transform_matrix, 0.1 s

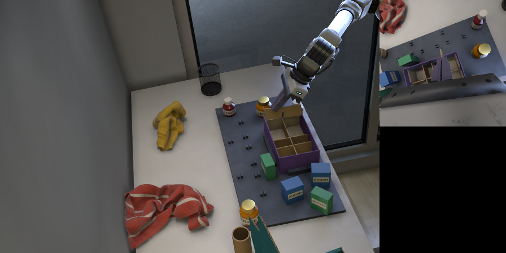R 706 -245 151, 53 -25 -81, -42 -91 0, 1. Base. Camera 1277 730 1094, -21 -73 -65, -90 41 -16
matrix: 0.734 -0.418 0.535 0.706 -0.335 -0.908 -0.250 -0.245 0.590 0.005 -0.807 0.151; gripper: 0.001
base: 0.000 0.000 0.000

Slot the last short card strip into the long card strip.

matrix: 0.762 -0.329 0.557 0.700 -0.263 -0.944 -0.198 -0.236 0.591 0.005 -0.806 0.147; gripper: 0.000
